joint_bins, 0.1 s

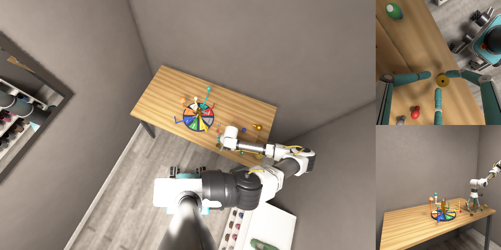R joints 43 64 -95 125 43 -66 -25, 336 -264 812, 0 0 -100, -12 99 0, 37, tips 0 -25 198, 22 12 199, -23 13 200. Torso joints 527. Base. Camera 31 -8 2026, 36 1 -93, 1 -100 0

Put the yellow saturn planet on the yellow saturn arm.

128 141 129 131 132 135 118 62 128 127 128 128 128 128 128 128 128 128 128 128 128
